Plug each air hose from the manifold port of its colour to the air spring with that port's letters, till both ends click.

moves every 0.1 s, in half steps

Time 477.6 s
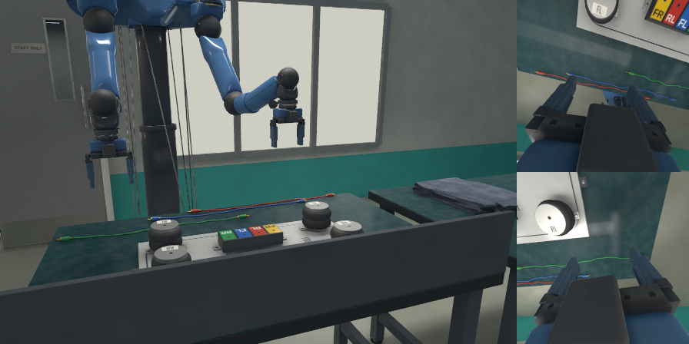C514 R395572503500600500409500459094e366521577 L526557572500600500409500459094e477522630

hold
B501500503
B505500511
L500500500 B510500522
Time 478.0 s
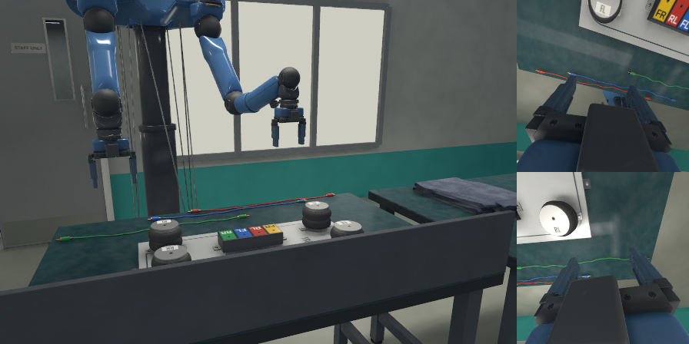C514 R399572502500600500410500457094e367521576 L529556574500600500410500457094e478522631

B514501533
B518502543
B522502552
B526502559
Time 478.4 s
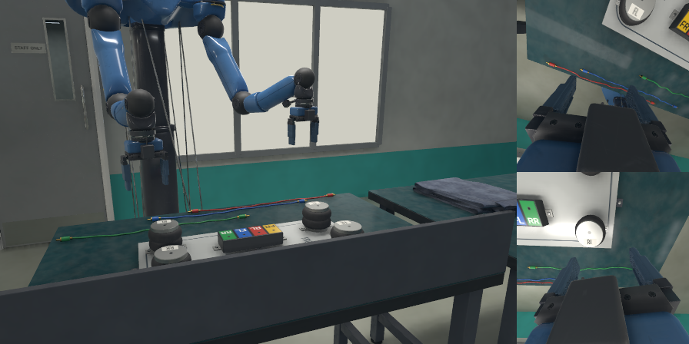C514 R422572498500600500415500447094e383521567 L542556585500600500415500447094e485522636

B528502564
B530502569
B530503573
B531503574
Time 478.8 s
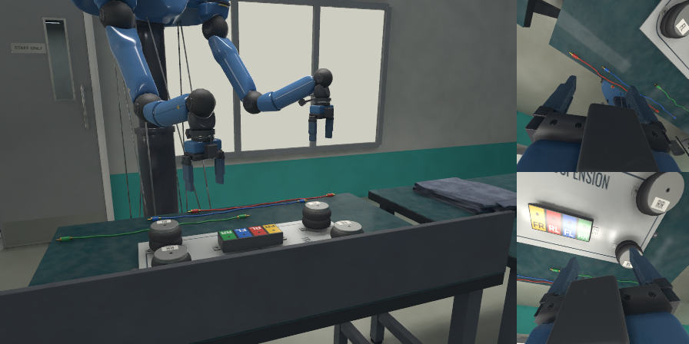C514 R463572497500600500429500430094e410521556 L562556608500600500429500430094e496522646

B531503572
B530503570
B528503566
B525502561
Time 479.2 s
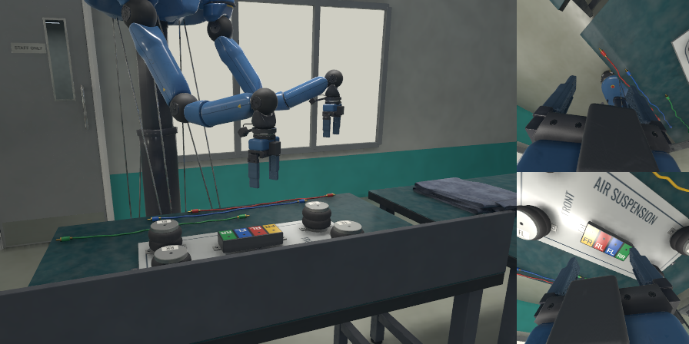C514 R505572506500600500446500416094e440521552 L578557636500600500446500416094e504522658

B522501554
B519501546
B516501536
B511501526
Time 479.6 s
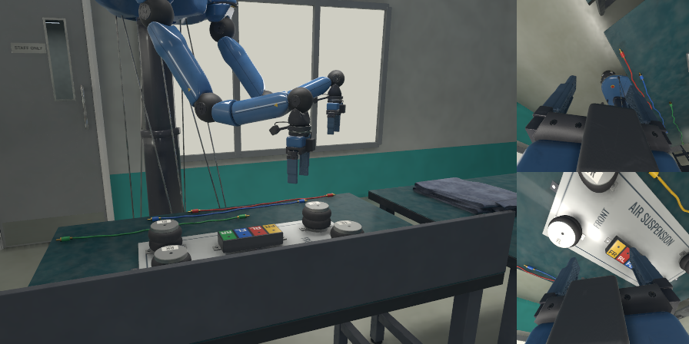C514 R533572518500600500459500409094e460521553 L584557657500600500459500409094e508522667

B506500515
hold
hold
R480496485500496502460 B500500500
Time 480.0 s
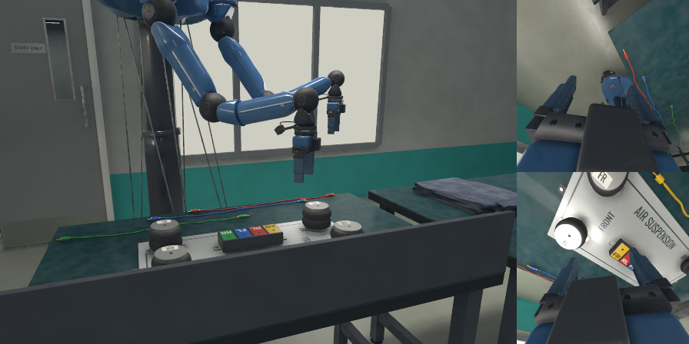C514 R535572519500600500461500408094e464521554 L584557659500600500461500408094e509522669

R465494469499492506460
R451494453497488508460
R436492439496486511500
R427490430494484513460
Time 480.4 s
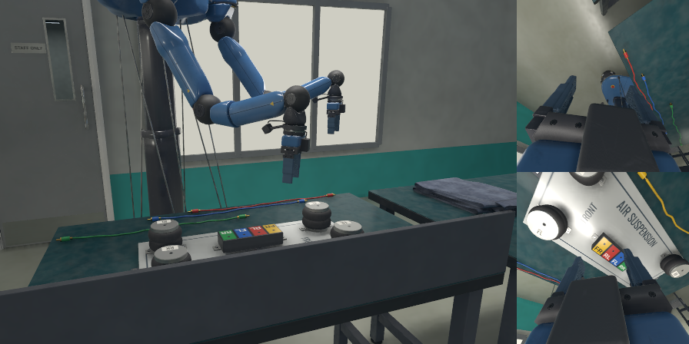C514 R525571509494600498469496405074e460522551 L584557660500600500461500408094e509522669

R420488425494482515464
R416488425496482515500
R418486427496482515500
R421486429496482515500
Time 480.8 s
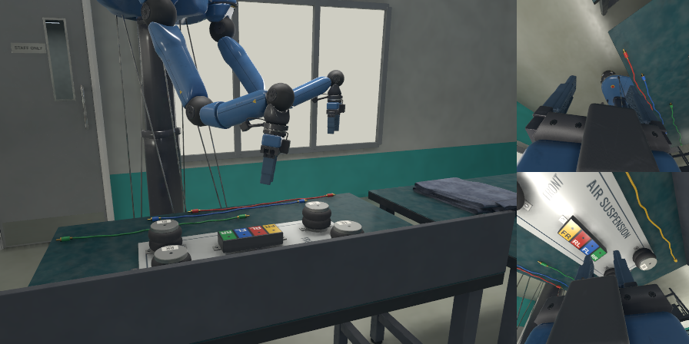C514 R504568491483598493485490402038e455523546 L584556660500600500461500408094e509522669

R422486427496482515500
R420486427496482515500
R420484427496482515500
R419482429496482515500
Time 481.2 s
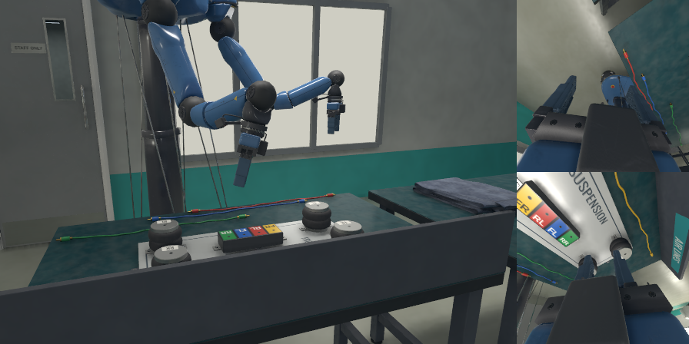C514 R487565475474596487500487401038e450523541 L584557660500600500461500408094e509522669

R419482429496484515500
R418482427496484517500
R421482429496482517500
R421482429496482515500
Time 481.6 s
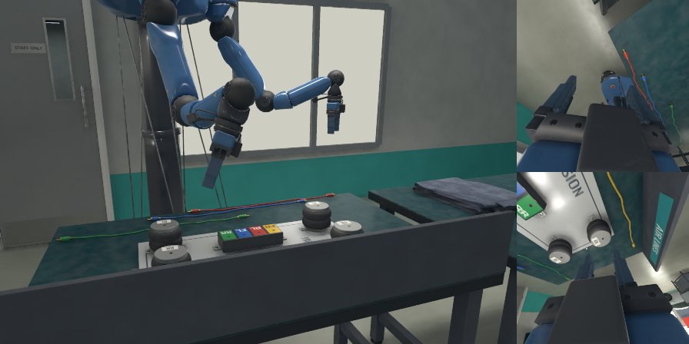C514 R468561459464592481515486402038e446522536 L584557660500600500461500408094e509522669

R421482429496482515500
R421482429496482515500
R419482429496482517500
R419480429496482517500
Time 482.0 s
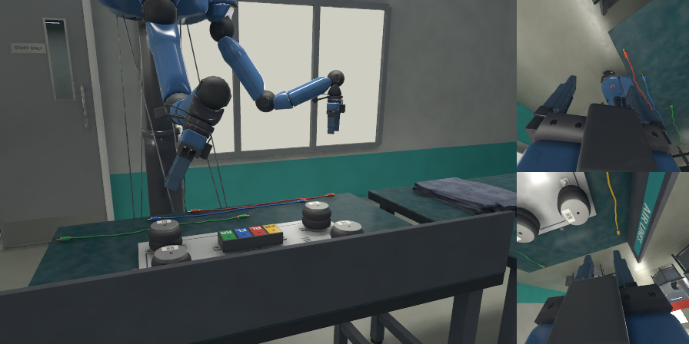C514 R452557445458587475528487405038e442520530 L584557660500600500461500408094e509522669

R421480429496482515500
R421482429496482515500
R421482429496482517500
R421480429494480517500
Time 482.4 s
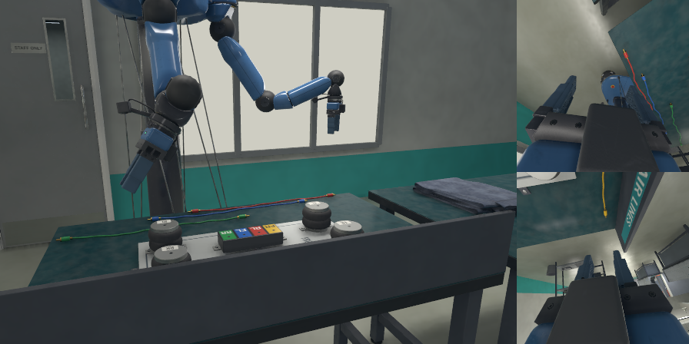C514 R432553427451580466545490411038e437517523 L584557660500600500461500408094e509522669

R421480429494480517500
R420482427496480517500
R425484428496478517500
R432488435495476519500
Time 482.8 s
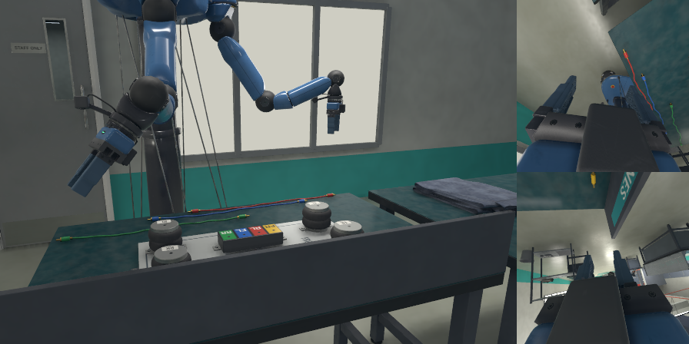C514 R414549411447572456560495420038e431513516 L584557660500600500461500408094e509522669

R445494445495476519500
R469500466496482515500
R490502485497488508500
R499502496499494504500
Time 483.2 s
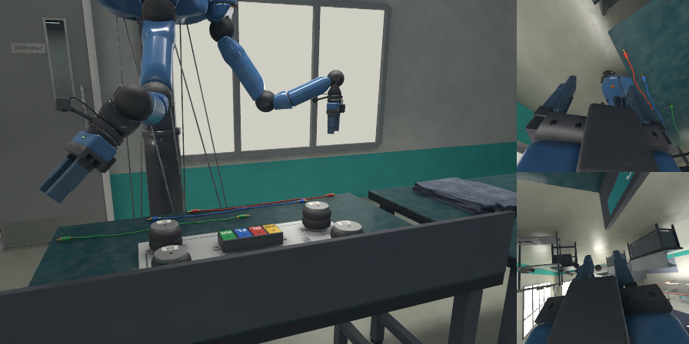C514 R408549405446567449569499427038e428511514 L584556659500600500461500408094e509522669

R502500498498496502500
hold
hold
hold
R498502500 L500502500
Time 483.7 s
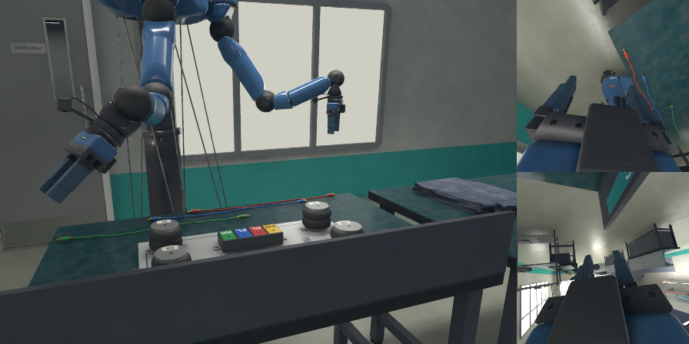C514 R408549404446566447570500429038e428512515 L584557660500600500461500408094e509522669

R500508500e500508500 L500508500e500508500
R500518502e500518500 L500518500e500520500
R500526500e500528500 L500526500e500528500
R500534500e500536500 L500534500e500536500
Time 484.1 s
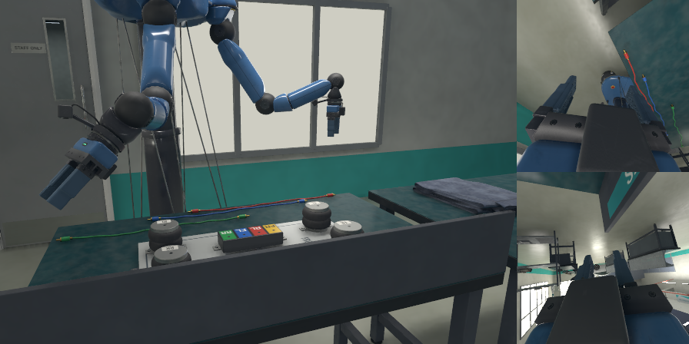C514 R408553405446566447570500429038e428516515 L584561660500600500461500408094e509525669

R500542500e500540500 L500542500e500540500
R500548500e500540500 L500548500e498542500
R500546500e500540500 L500546500e498542500
R500544500e500540500 L498544502e498542500
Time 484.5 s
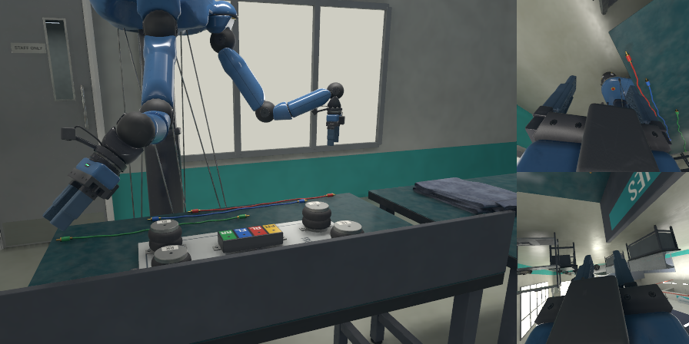C514 R408564404446566447570500429038e428525515 L584571659500600500461500408094e508535669

R500540500e500540500 L498540502e500540500
R500538500e500540500 L500538500e500540500
R498540500e500540500 L500540500e500540500
R498538500e500540500 L500538500e500540500
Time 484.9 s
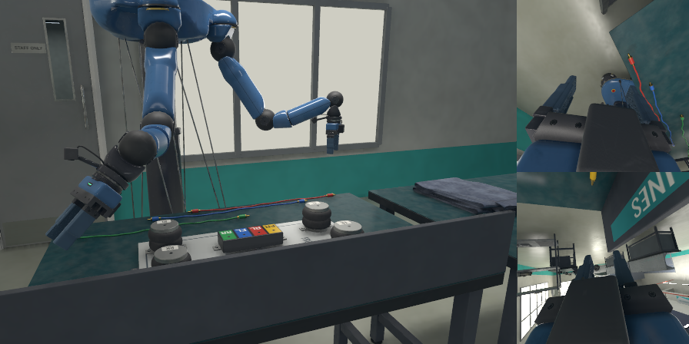C514 R408572404446566447570500429038e428534515 L584579660500600500461500408094e508544669

R500538502e500540500 L500538500e500540500
R500538502e500540500 L500538500e500540500
R500536500e500540500 L500538500e500540500
R500538500e500540500 L500538500e500540500
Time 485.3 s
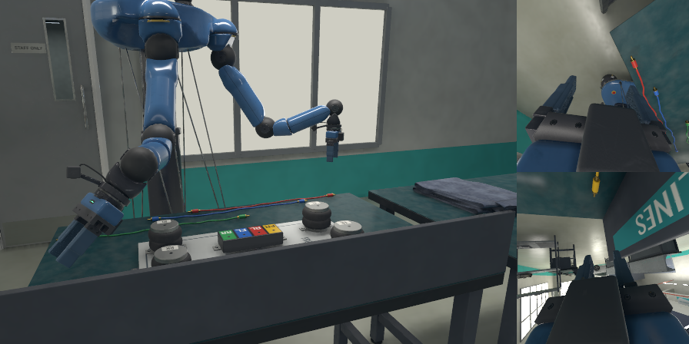C514 R408582405446566447570500429038e428543515 L584589660500600500461500408094e508553669

R500542500e500540500 L500540500e500540500
R500540500e500540500 L500538500e500540500
R500538500e500540500 L498540500e500540500
R500538500e500540500 L500540500e500540500
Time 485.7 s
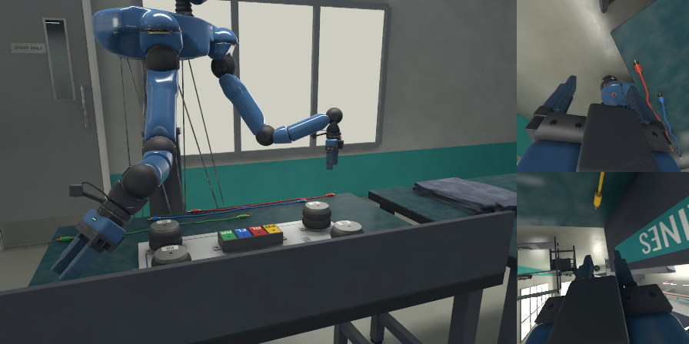C514 R408591404446566447570500429038e428552515 L584598660500600500461500408094e508562669

R498540500e500540500 L500540500e500540500
R498538500e500540500 L500538500e500540500
R500538500e500540500 L498538500e500540500
R500540500e500540500 L500538500e500540500
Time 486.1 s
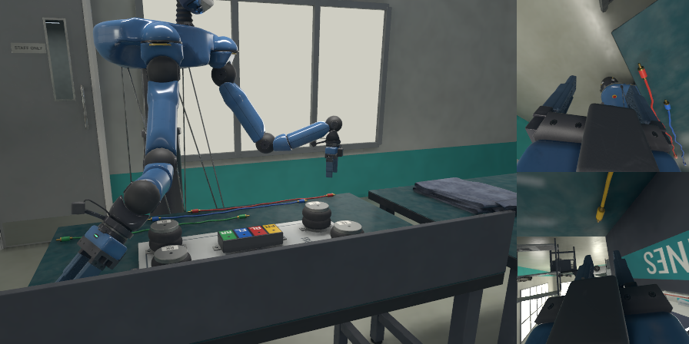C514 R408600404446566447570500429038e428561515 L584607659500600500461500408094e508571669

R500540500e500540500 L500540502e500540500
R500536500e500540500 L500538502e500540500
R500536502e500540500 L500538500e500540500
R500534502e500540500 L500532500e502538500
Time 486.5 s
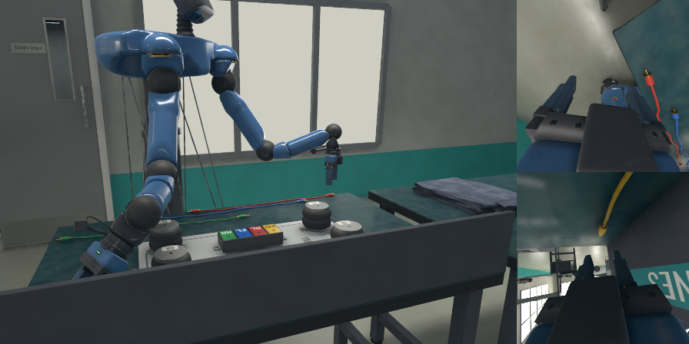C514 R408609405446566447570500429038e428570515 L584616660500600500461500408094e508580669

R500526500e500538500 L500524500e502536500
R500516500e500524500 L500516500e502524500
Re500510500 L500508500e500510500
R498502500
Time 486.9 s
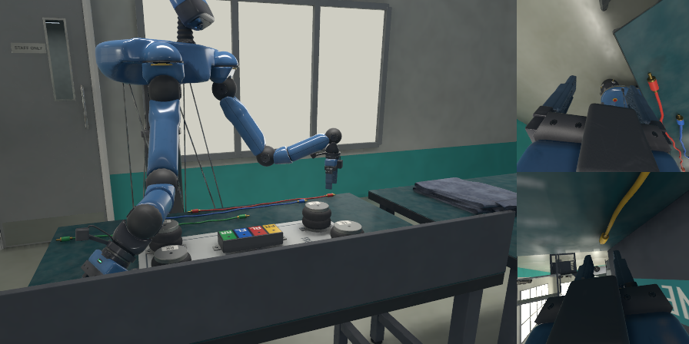C514 R408612404446566447570500429038e428575515 L584620660500600500461500408094e509585669

hold
hold
R500500500
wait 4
R501512496
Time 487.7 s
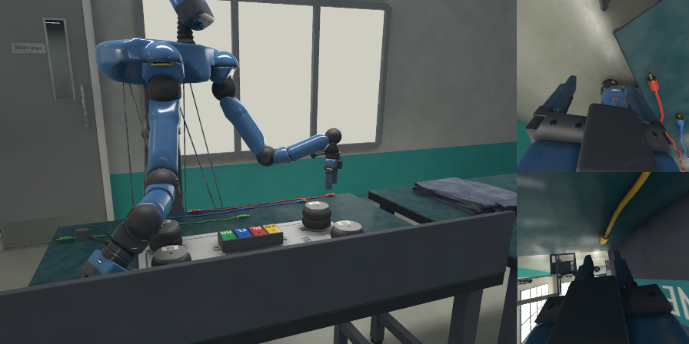C514 R408613405446566447570500429038e428575515 L584620660500600500461500408094e509585669

R501524492
R500530488500498502500
R500532488
R499530490
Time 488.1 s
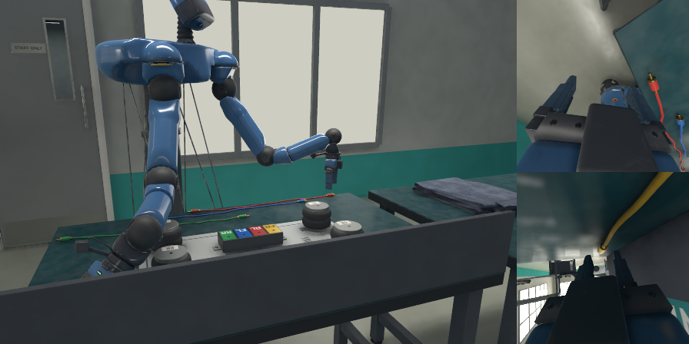C514 R408618402446565447570500429038e428573512 L584620660500600500461500408094e509585669

R497524490
hold
R500504500
hold
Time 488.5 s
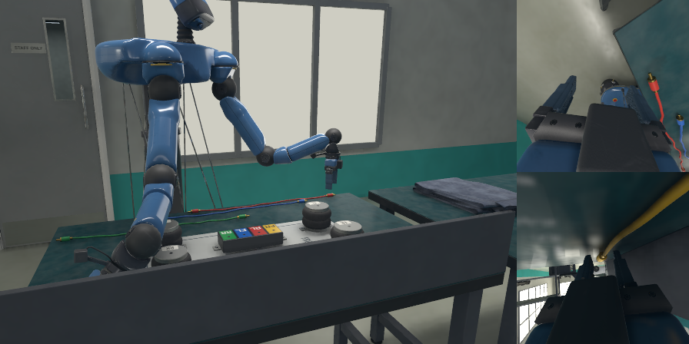C514 R408622401446565447570500429038e428571510 L584620660500600500461500408094e509585669

R500500500500500500462
R500498500
hold
hold
hold
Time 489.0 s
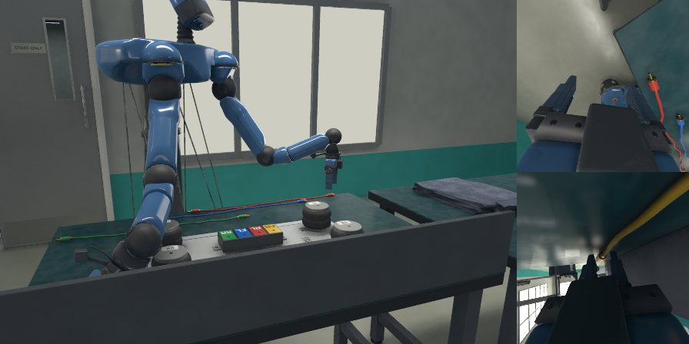C514 R408622401446565447570500429020e428571510 L584620660500600500461500408094e509585669

hold
hold
hold
hold
hold
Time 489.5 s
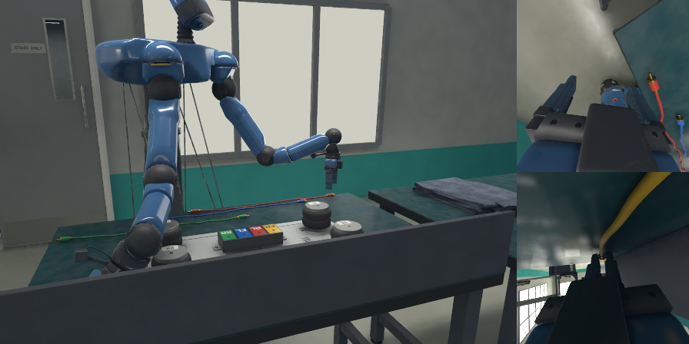C514 R408622401446565447570500429014e428571510 L584620660500600500461500408094e509585669

R500492502501502494500
R505480503502504486500
R520468513503506477500
R536458525502508471500
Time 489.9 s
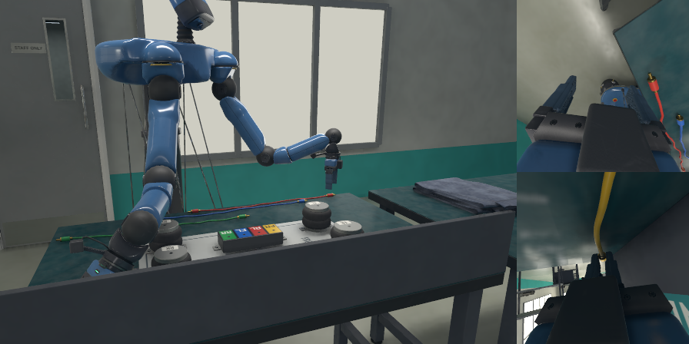C514 R411617403453573449567492426014e427572511 L584620659500600500461500408094e509585669

R552454537503508467500
R566452547505508467500
R575454556505508467500
R579456557505508467500
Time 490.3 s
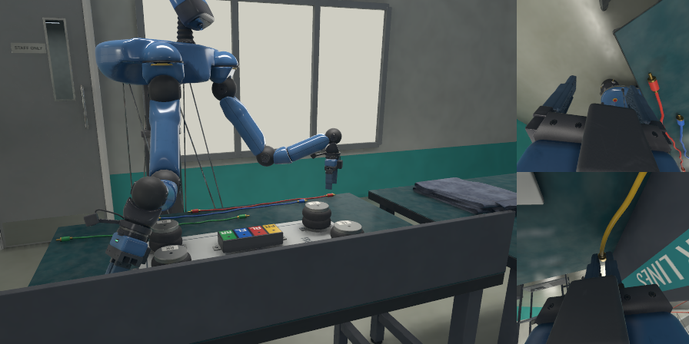C514 R426606414471584454559478422014e429577516 L584620660500600500461500408094e509585669

R581458559505508467500
R580460561506508469500
R580464563506508469500
R582468565506508469500
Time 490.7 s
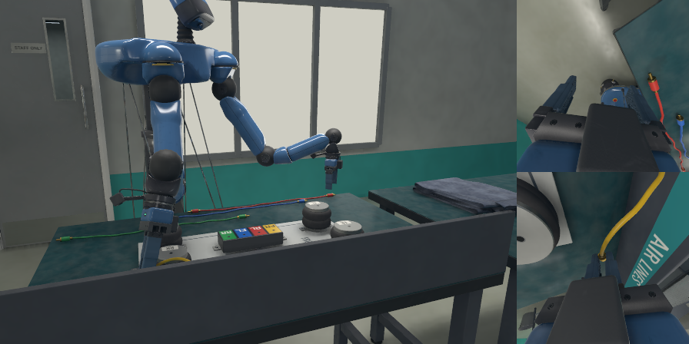C514 R444598427489590457548467418014e432580521 L584620660500600500461500408094e509585669

R583472569506508469500
R581476571506508471500
R578484573506508471500
R576488578506508471500
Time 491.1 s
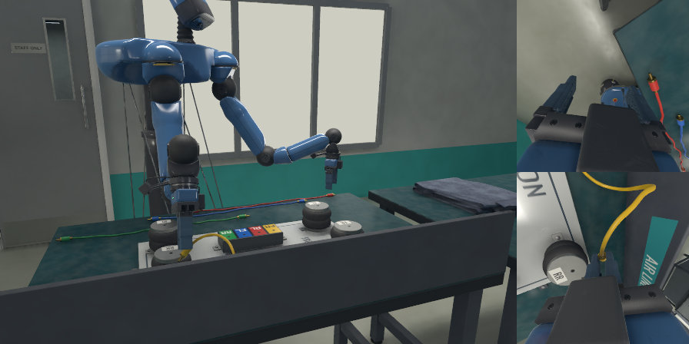C514 R462593443507592460534460415014e435584527 L584620660500600500461500408094e509585669

R574492580508508473500
R573496582508508473500
R571498585510508472500
R567498585510508474500
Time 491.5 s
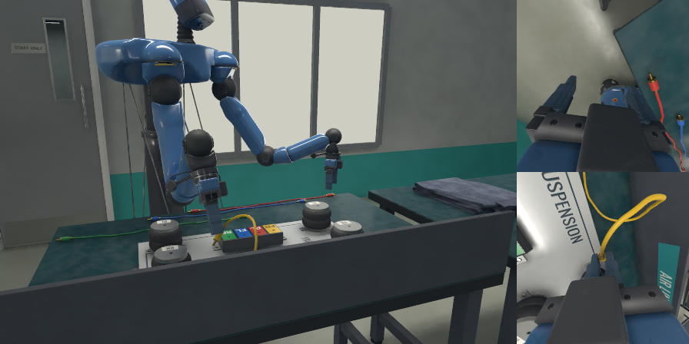C514 R476592459522591464523460411014e437588537 L584620660500600500461500408094e509585669

R563500588513508476500
R562502590513506476500
R562504590515506476500
R560506590515508478500
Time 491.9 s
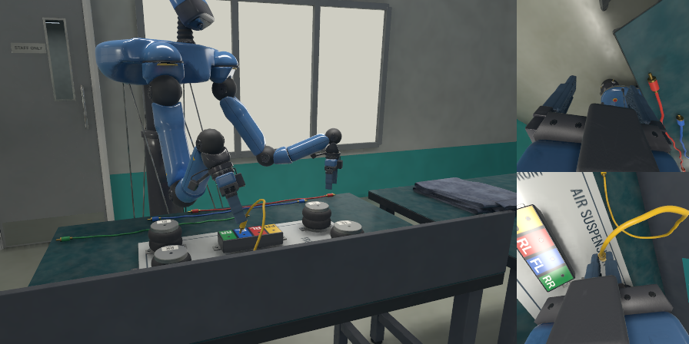C514 R492592481538588472509466406014e436593547 L584620660500600500461500408094e509585669

R558508591517508477500
R558510592517508477500
R558514591519508477500
R555518587521508475500
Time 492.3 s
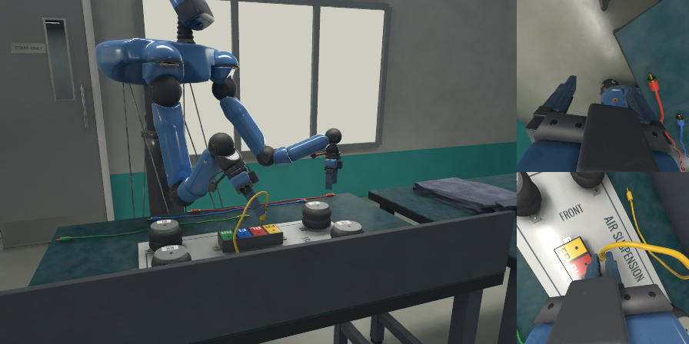C514 R505595502552583480498478402014e434596558 L584620660500600500461500408094e509585669

R545522572521508475500
R534524554521508477500
R519520530516506484500
R508514511509504491500
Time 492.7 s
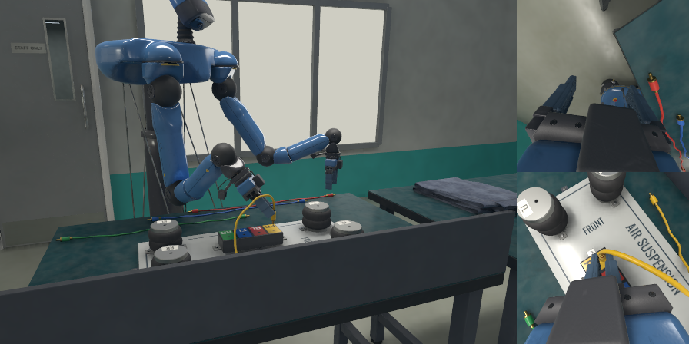C514 R511600512563577487490492401014e428598566 L584620660500600500461500408094e509585669

R502508502505502493500
R500504500
hold
R500500500500500500500
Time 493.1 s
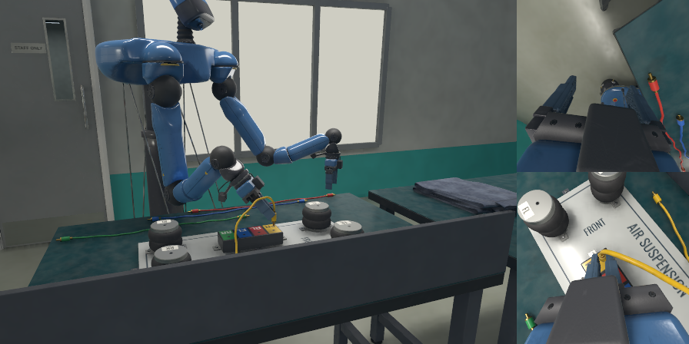C514 R511600512564576488490494401014e426598567 L584620660500600500461500408094e509585669

hold
hold
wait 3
R498508500
R496514503502500498500
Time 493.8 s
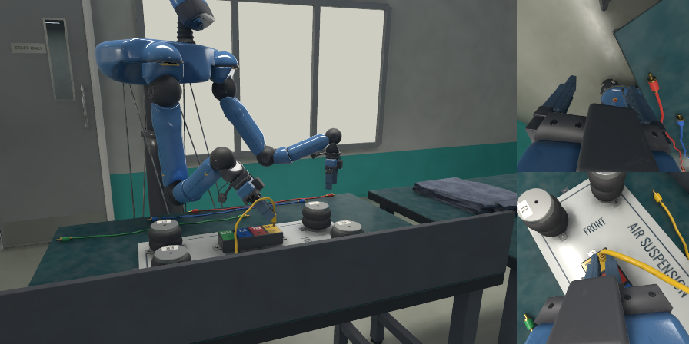C514 R511602512565576489490494401014e426598568 L584620660500600500461500408094e509585669

R498516502
R498516500
R500514500
R500512500
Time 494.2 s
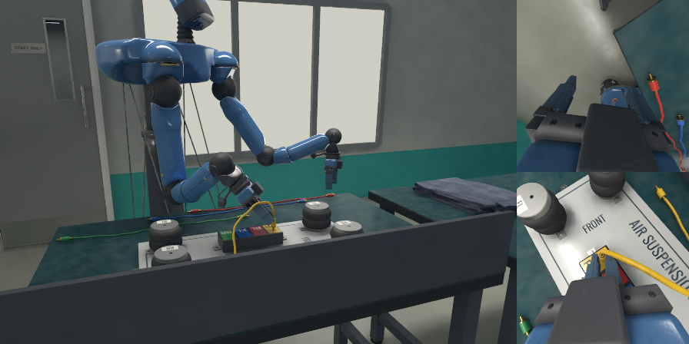C514 R511605512565575489490495401014e424598570 L584620660500600500461500408094e509585669

R500512500
R500514500
hold
R500512500 L500500498
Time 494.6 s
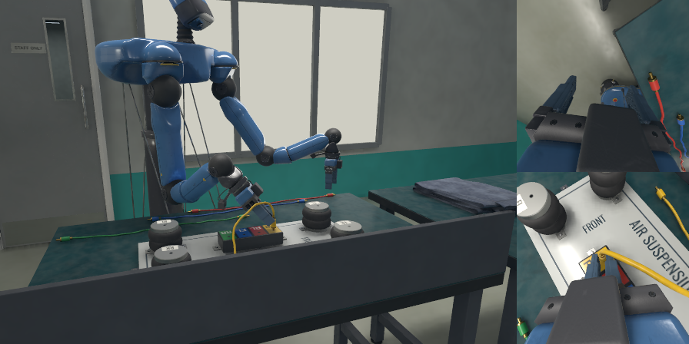C514 R511606512566574489489494401014e423598570 L584620660500600500461500408094e509585669

hold
hold
R500516498
R498520498503500506500
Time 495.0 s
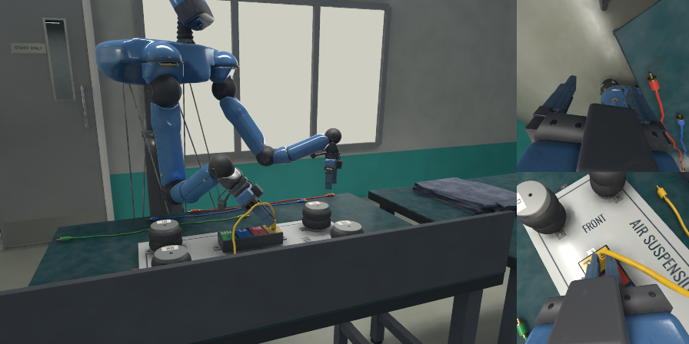C514 R511606512566574489490495401014e423598570 L584620660500600500461500408094e509585669

R498524498503500508500
R498530498
R498534498503500510500
R498538498504502512500
